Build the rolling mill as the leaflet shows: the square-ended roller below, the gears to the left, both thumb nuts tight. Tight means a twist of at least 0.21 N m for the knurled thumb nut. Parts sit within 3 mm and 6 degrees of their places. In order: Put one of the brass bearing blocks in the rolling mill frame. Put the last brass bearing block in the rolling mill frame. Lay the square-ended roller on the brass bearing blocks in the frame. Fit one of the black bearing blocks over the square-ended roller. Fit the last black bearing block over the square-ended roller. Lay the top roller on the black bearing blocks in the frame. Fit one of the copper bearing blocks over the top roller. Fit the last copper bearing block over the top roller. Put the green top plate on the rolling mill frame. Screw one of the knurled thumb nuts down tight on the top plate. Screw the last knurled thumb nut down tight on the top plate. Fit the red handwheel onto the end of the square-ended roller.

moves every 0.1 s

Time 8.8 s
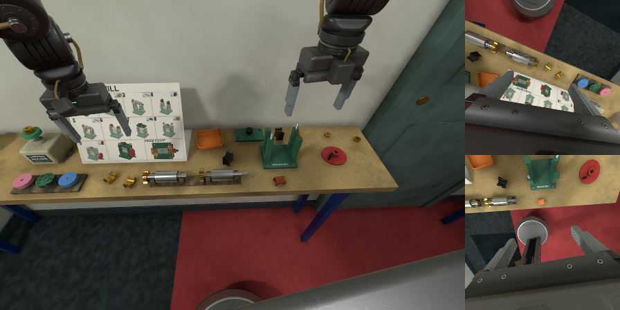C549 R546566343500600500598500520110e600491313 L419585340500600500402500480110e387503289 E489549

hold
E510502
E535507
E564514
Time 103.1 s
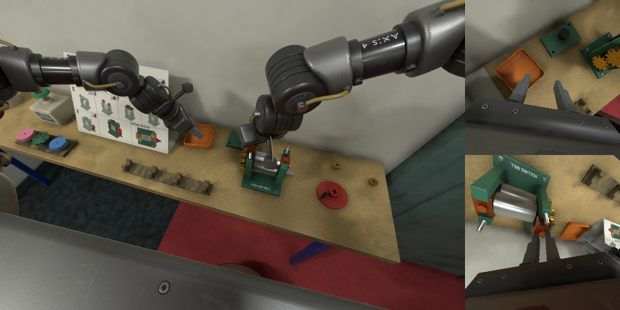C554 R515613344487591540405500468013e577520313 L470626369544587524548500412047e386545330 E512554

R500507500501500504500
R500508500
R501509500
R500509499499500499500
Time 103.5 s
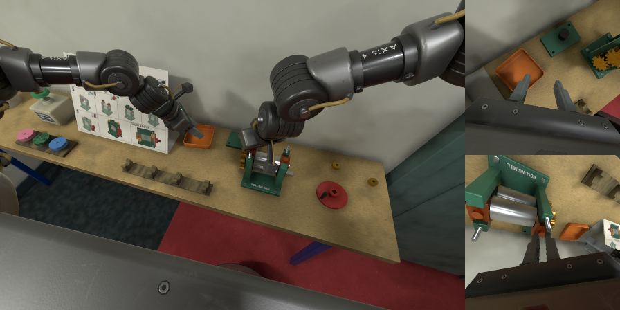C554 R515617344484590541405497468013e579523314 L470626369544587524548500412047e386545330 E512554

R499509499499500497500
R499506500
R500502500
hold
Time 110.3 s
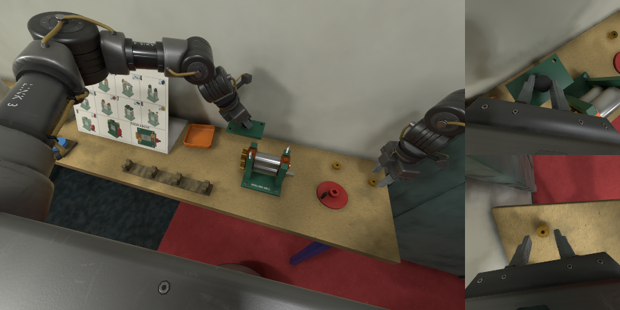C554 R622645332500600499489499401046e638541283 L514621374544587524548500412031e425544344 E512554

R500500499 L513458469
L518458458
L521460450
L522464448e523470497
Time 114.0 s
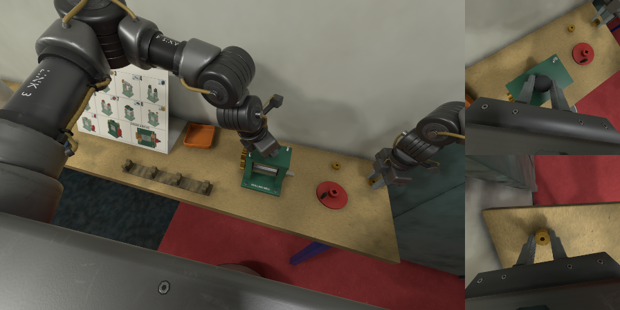C554 R622652332500600501490501401028e638546284 L529614339545586524548500412031e443535344 E512554

hold
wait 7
L499499499500500500510
hold
hold
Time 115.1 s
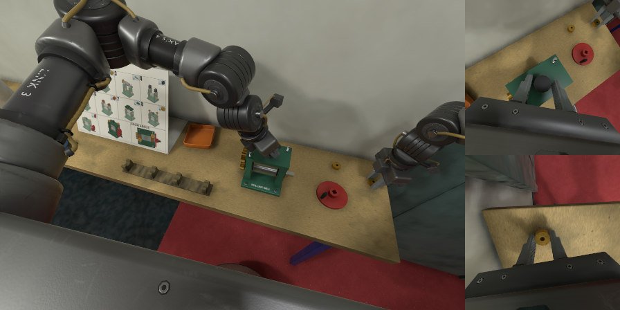C554 R622652332500600501490501401028e638546284 L529613339545586524548500412041e443535344 E512554

hold
R500494500 L500495500
R499484500 L500485500
R492473501500498500500 L495474500
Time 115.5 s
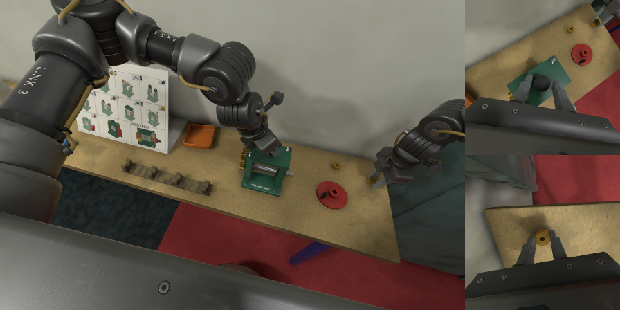C554 R622649332500600501490501401028e638544283 L529610339545586524548500412041e443533344 E512554

R480466501499494500500 L486468501
R465462503499489500500 L470475503e467480496
R452461506500485500500 L451491506e449492496
R445463507500484500500 L438506509e435507495
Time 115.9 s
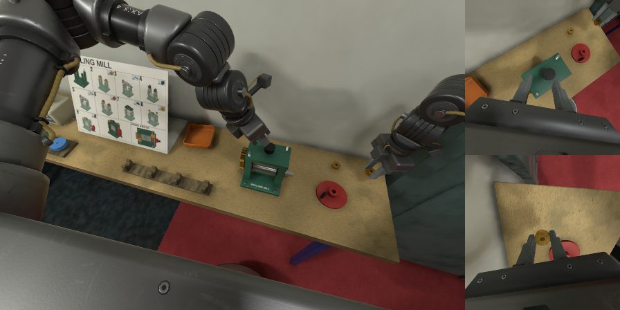C554 R609635334500600501504501400028e634535287 L517601340545586524548500412041e430526343 E512554

R442463507499483500500 L433511510e428514490
R443463507499482500500e469471521 L434511509e426517484
R444463506500482500500e467471520 L436510507e427517477
R445463506500483500500e465473518 L439510507e431517473
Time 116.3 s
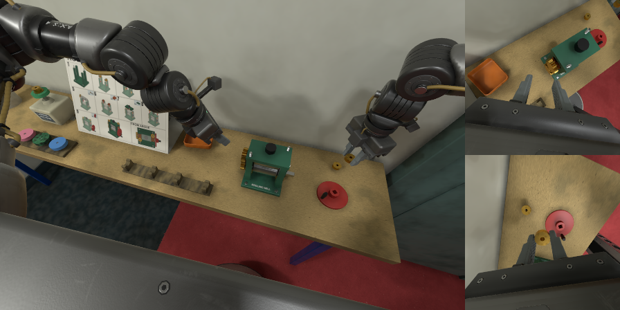C554 R586619336500600500529500404028e623523294 L490606344545586524548500412041e400532336 E512554

R444463506500483500500e462474517 L443510506e438516470
R444464506500483500500e460474515 L452508506e449513471
R444464506500482500500e459474513 L460506506
R448466506500483501500e459477511 L470505504
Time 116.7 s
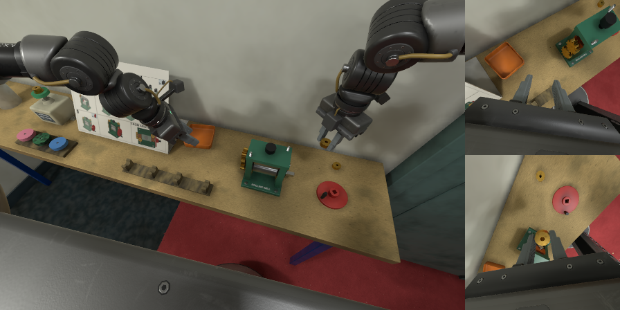C554 R563604338501600501552500414028e607513301 L470609346545586524548500412041e378538324 E512554

R454469506500486501500e462479508 L480503502
R461476504500488501500 L488502501
R468484504500490500500
R477497503500493500500
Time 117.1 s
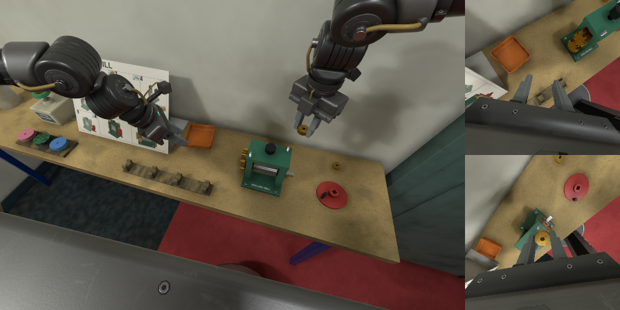C554 R546594340500600500566500425028e593506304 L463611347545586524548500412041e373540319 E512554

R487510502500496500500
R496518500
R501517500
R501512500 L501499500
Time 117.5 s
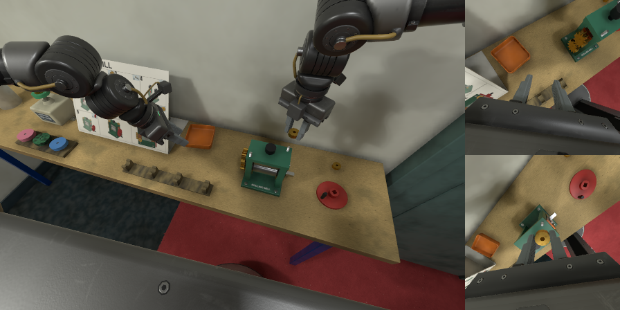C554 R542600341500600500569500428028e589509306 L463610347545586524548500412041e373540319 E512554

hold
R500501499
hold
hold
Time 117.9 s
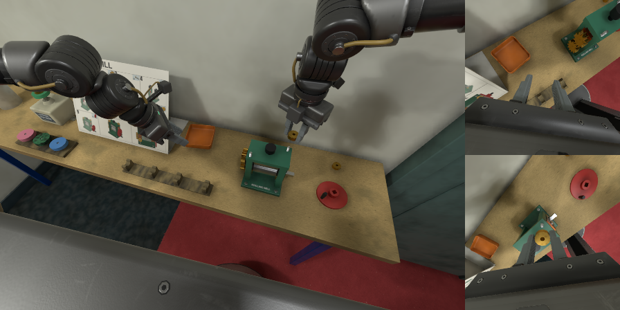C554 R542601341500600501569500428028e590510307 L463610347545586524548500412041e373540319 E512554

hold
hold
hold
R500509501
R500519501
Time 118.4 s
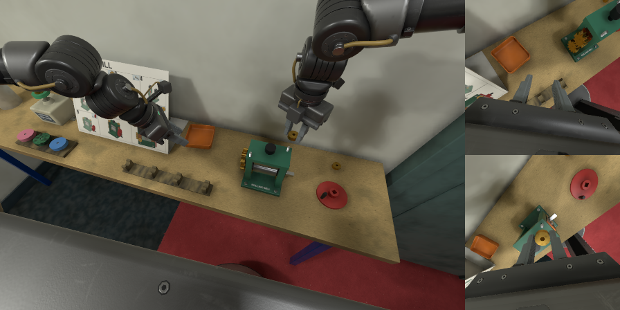C554 R542602341500600501569500428028e590511307 L463610347545586524548500412041e373540319 E512554

R501523501
R501521502
R500516501
R500511500
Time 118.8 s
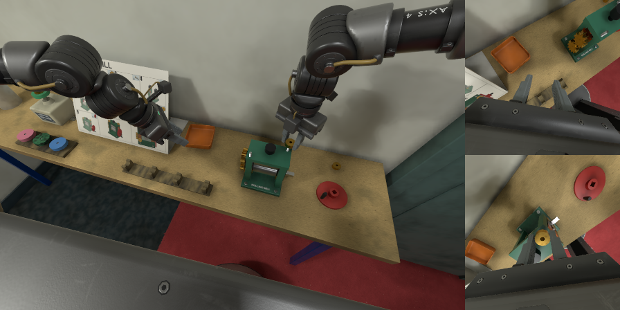C554 R542611341500600500569500428028e589517310 L463610347545586524548500412041e373540319 E512554

R500508499
R500508499
R500506500
hold
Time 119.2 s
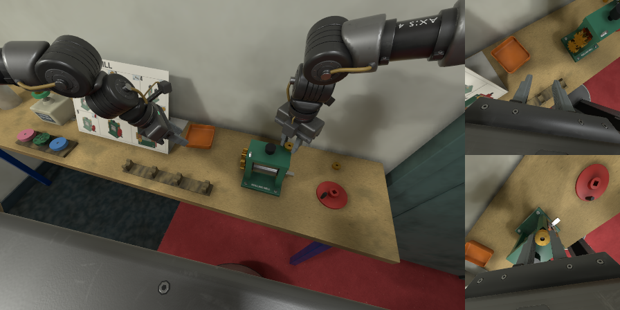C554 R542614341500600500569500428028e589519311 L463610347545586524548500412041e373540319 E512554

hold
hold
hold
R500500500500522501500
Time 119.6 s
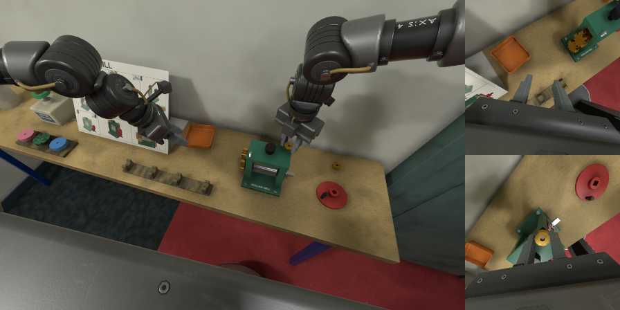C554 R542614341500600500566500425027e589519311 L463610347545586524548500412041e373540319 E512554

R500500500500545501500
R500500500500557500500
R500500500500558500500
R500500500500558501500e501502500
